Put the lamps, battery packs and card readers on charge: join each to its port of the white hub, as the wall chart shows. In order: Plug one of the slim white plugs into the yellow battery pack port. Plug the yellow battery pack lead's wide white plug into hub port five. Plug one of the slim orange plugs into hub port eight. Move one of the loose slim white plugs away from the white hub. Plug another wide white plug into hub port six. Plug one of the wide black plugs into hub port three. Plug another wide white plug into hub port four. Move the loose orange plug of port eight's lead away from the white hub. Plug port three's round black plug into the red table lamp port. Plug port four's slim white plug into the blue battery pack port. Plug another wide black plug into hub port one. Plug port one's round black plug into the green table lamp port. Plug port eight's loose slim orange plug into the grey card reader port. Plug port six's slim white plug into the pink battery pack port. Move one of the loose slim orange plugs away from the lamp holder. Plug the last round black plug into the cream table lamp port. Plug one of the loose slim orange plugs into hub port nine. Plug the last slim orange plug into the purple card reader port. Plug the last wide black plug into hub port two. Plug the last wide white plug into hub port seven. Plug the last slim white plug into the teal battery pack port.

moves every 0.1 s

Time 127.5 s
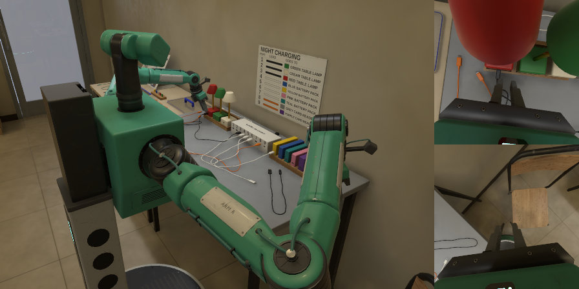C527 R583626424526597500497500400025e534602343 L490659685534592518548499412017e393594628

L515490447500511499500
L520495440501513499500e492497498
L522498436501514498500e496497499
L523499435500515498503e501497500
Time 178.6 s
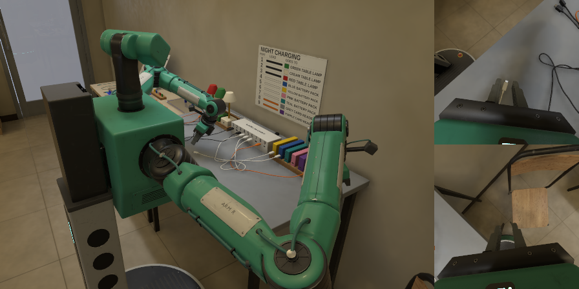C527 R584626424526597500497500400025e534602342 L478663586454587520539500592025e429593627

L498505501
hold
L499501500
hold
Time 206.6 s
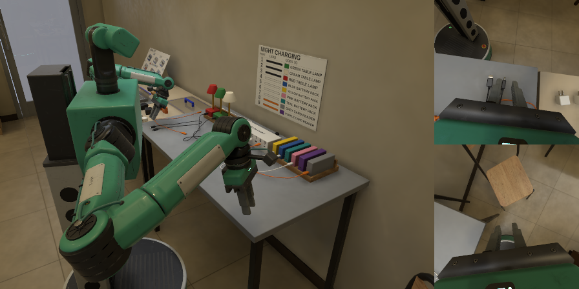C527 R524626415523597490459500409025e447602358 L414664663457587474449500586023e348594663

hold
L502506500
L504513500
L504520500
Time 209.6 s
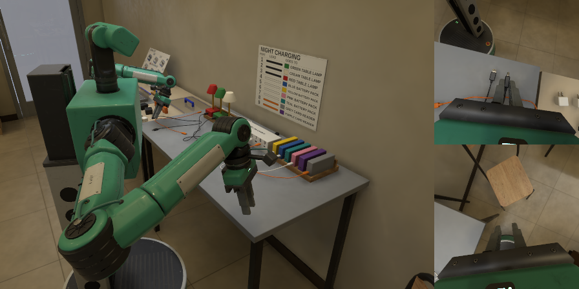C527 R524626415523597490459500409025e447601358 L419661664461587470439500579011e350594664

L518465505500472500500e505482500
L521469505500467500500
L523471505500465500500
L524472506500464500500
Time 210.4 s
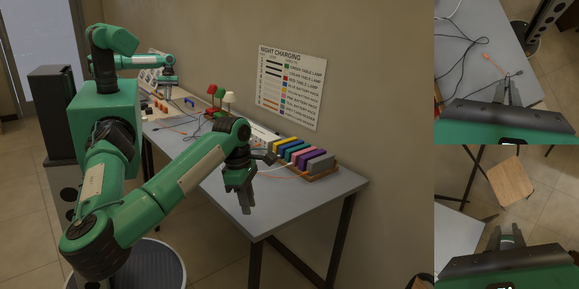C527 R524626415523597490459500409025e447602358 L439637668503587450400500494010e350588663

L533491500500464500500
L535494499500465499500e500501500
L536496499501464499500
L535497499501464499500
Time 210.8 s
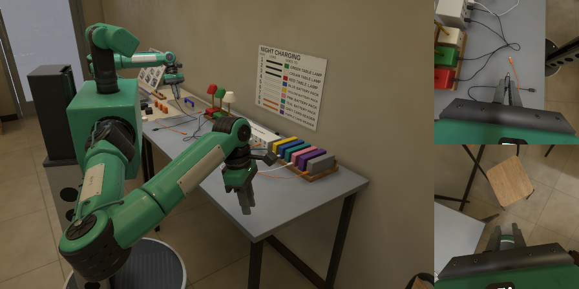C527 R524626415523597490459500409025e447602358 L454635668527587458416499446010e350588663

L535498499501464500500
L535501497501464500500
L535505493501464499500
L534511489501464499500
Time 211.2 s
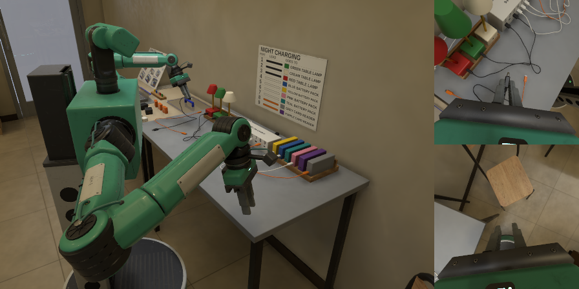C527 R524626415523597490459500409025e447602358 L469635666544587477454499411010e352585664

L534516485501464499500
L534520482501465500500e529501516
L534523481501465500500e538513522
L535526481501467499500e547526525
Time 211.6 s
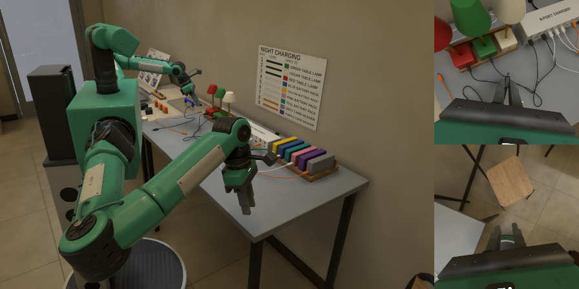C527 R524626415523597490459500409025e447602358 L483643659549587502503500400010e364585670

L536528482501468498500
L536531484500471498500
L534531487500475499500
L529530492500482499500
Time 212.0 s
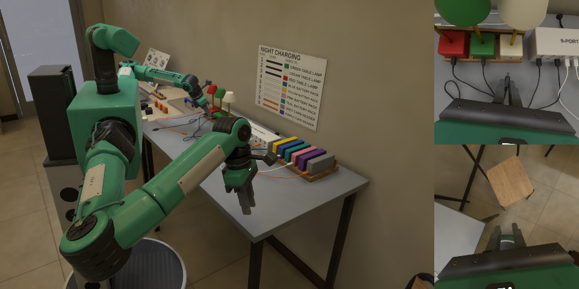C527 R524626415523597490459500409025e447602358 L498656652545587521543500410010e388603678

L523527496500487499500
L515520500500493500500
L508513502500497500500
L503506502
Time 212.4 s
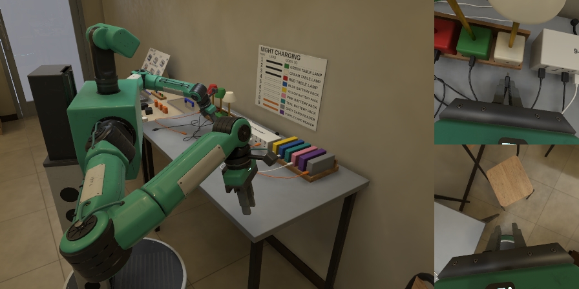C527 R524626415523597490459500409025e447602358 L505665651542587526554499416010e399613678

L501502501
hold
hold
hold
L501501503
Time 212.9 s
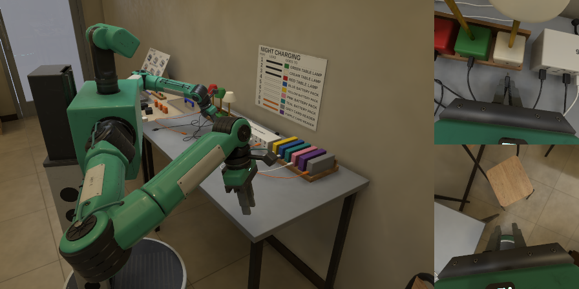C527 R524626415523597490459500409025e447602358 L506666651542587526554499416010e399614678

L503503507
L505504508501500500500
L506503507
L506501506
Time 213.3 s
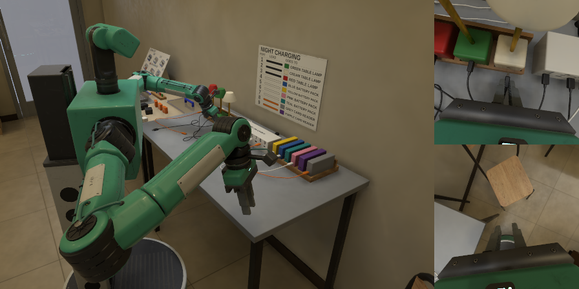C527 R524626415523597490459500409025e447602358 L508668654542587527554500416010e400615678

L506499505
L507499505e506501500
L507499505
L507499506
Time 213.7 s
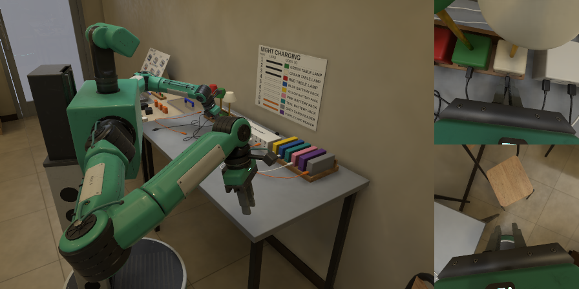C527 R524626415524597490459500409025e447602358 L511668656542587527554500416010e402615678

L508499506
L508499506
L507499506
hold
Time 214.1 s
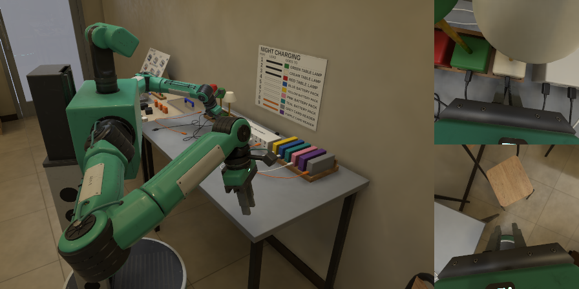C527 R524626415524597490459500409025e447602358 L512668657541587526554500416010e403616678

hold
L507499505
L509499507
L510499507
hold
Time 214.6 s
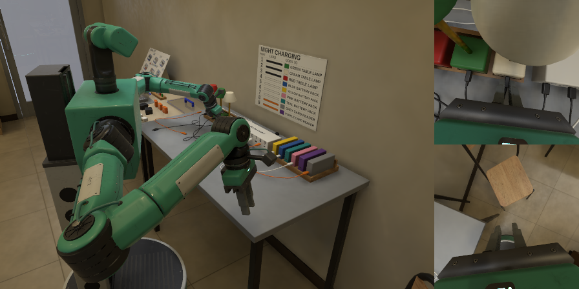C527 R523626414524597490459500409025e447602358 L512668657540588526554501416010e404617678

hold
L505499505
L501499502
L499499500
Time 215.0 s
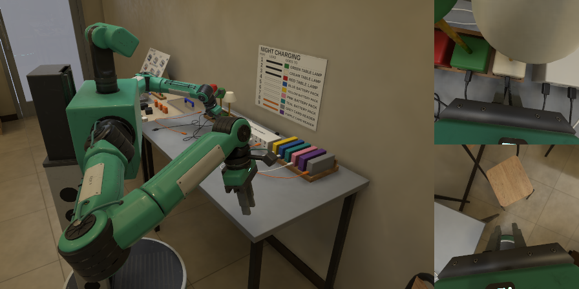C527 R524626415523597490459500409025e447602358 L512668657541587527554500416010e404617678

L498498499
hold
L498498498
hold
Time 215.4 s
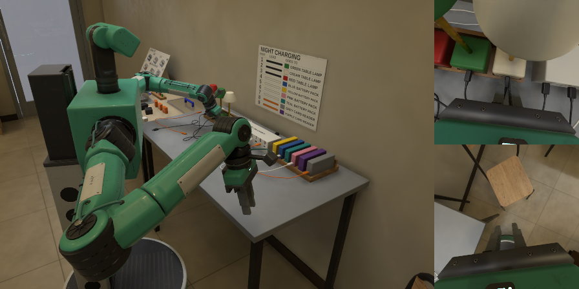C527 R524626415523597490459500409025e447602358 L512668657542587527554500416010e403616678

hold
L499498500
hold
L499498500500500499510
L499498500500500499507
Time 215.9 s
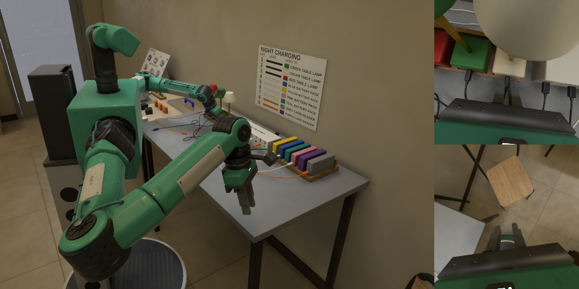C527 R524626415523597490459500409025e447602358 L512668657542587527553500415011e402616678

hold
hold
L499498500
L498495499
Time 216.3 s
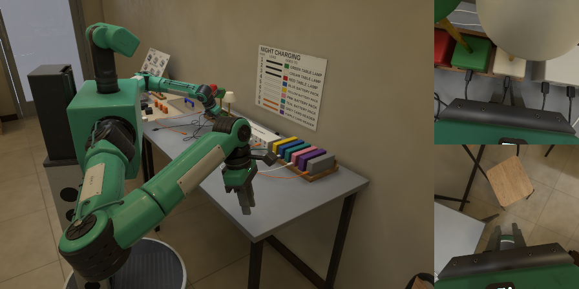C527 R524626415523597490459500409025e447602358 L512667657543586527553500415017e402616678

L495488498
L489480497
L480474496500500500503
L467471496500499500500
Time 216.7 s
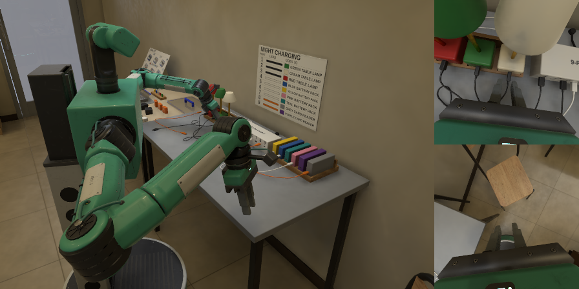C527 R524626415523597490459500409025e447602358 L506659656543586527554500416020e398612679

L455472497500498500500
L445475498500498500500
L441478501500498501504e442453484
L440481506500497501500
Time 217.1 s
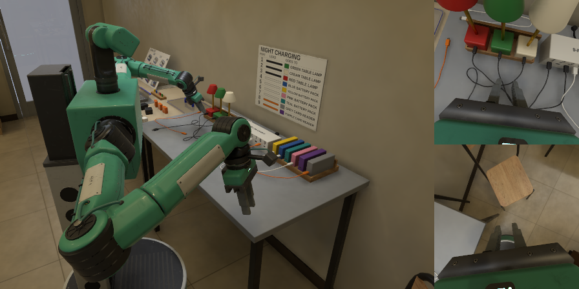C527 R524626415523597490459500409025e447602358 L484649656542586529556500417024e378594675

L443484514500497500500
L450488526500497500500
L459493538499496501500
L468498549499496501500e470482476
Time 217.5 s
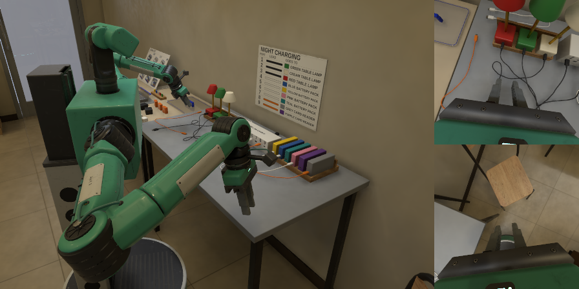C527 R524626414524597490459500409025e447602358 L465645669540587530560500420024e355576663

L478502556500496500500
L490506558500496500500
L502510558500496500500
L515513558500497500500
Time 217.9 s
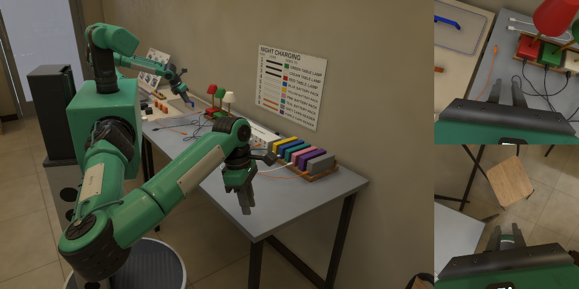C527 R524626415523597490459500409025e447602358 L463648694539586532565500424024e352575661

L522516558501497500500
L525518556501498500500
L524518551501498500500
L520519542
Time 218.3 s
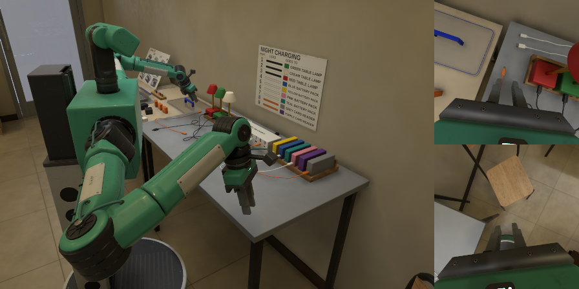C527 R524626415523597490459500409025e447602358 L474656716537587533567500426024e365584670

L515519530501498500500
L510516518
L505511509
L501506503
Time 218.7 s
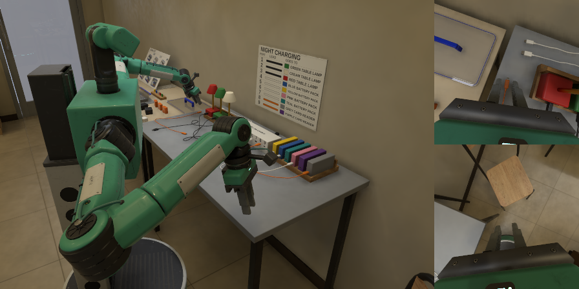C527 R524626415523597490459500409025e447602358 L478662723537586534568501427024e372590674

hold
L500500498
hold
hold
hold
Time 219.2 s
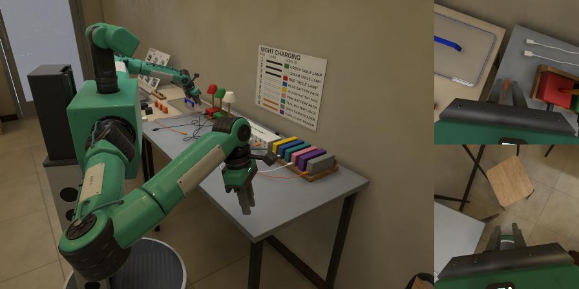C527 R524626415523597490459500409025e447602358 L478663723537586535568501426024e373590674

hold
L500506497499502500500
L500513495499503500500
L499521495499503500500
L499524496500503500500
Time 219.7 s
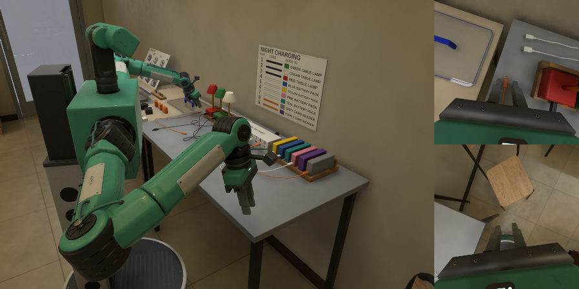C527 R524626415523597490459500409025e447602358 L478668722538587532565500424024e374591674

L499522497
L499516499
L499509500
hold
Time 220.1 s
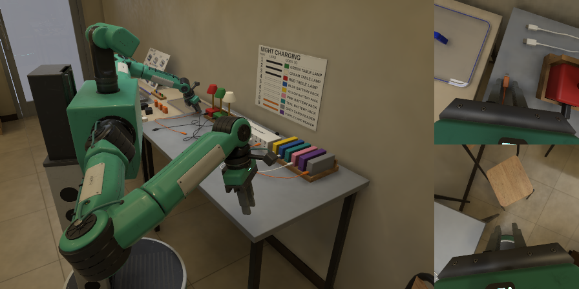C527 R524626415523597490459500409025e447602358 L478676721538587532564500423024e375592675

L499500499
hold
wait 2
L499500500
L499501500
